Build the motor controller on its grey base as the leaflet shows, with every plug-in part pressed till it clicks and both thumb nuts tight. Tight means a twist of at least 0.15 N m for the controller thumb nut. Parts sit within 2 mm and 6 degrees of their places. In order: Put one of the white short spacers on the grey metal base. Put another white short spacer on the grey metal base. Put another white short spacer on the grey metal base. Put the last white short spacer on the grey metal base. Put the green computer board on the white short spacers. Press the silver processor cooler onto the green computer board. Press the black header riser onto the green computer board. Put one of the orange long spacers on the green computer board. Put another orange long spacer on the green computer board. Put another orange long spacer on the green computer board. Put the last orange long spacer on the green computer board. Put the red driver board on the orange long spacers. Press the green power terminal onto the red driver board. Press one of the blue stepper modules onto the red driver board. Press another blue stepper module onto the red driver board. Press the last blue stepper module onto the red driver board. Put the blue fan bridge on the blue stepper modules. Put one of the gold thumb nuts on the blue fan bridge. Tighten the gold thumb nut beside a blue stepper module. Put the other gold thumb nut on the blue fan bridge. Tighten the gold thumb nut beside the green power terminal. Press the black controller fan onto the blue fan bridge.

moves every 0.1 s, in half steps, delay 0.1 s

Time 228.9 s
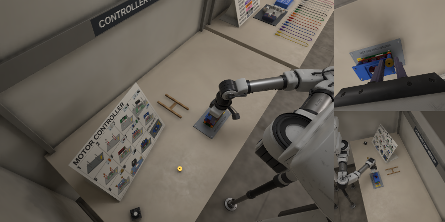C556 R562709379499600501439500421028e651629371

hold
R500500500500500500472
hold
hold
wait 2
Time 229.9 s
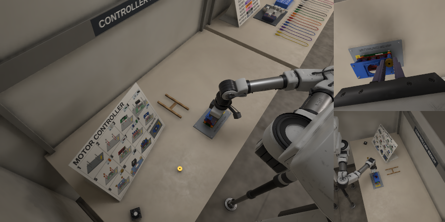C556 R562709379499600501441500420021e651629371

R500500500500606500500
R500500500500610500500e504520499
R500500500500610500500
R500498500498610501500
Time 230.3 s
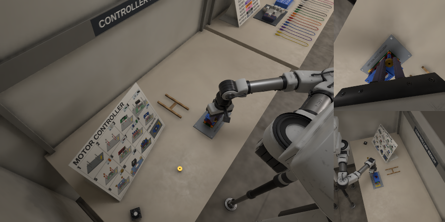C556 R563709379500600501402500480021e652632371

R499498498498610501500
R497498500500610500500e503520500
R497498500500610500500
R497498500500612503500
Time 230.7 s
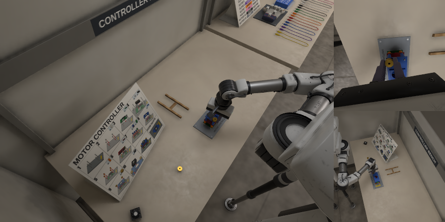C556 R563709379500600501419500559021e652636371

R497498500500612503500e505520496
R497498500501610502500
R496498501501610502500e503526497
R497498503501610502500
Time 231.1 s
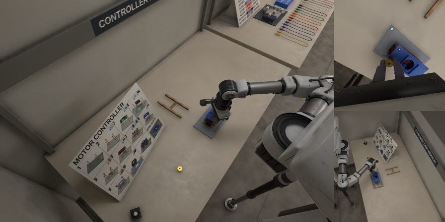C556 R563709379500600501490499599021e653640370

R497498503500610503500
R497498503500610503500
R497498503501612502500
R497498503501612502500e502528496
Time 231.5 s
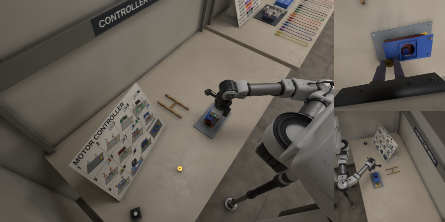C556 R563709378500600500567500575021e653645369

R497498503501610502500
R498498504501610502500
R498498504501610502500
R498498504501610502500e498532494
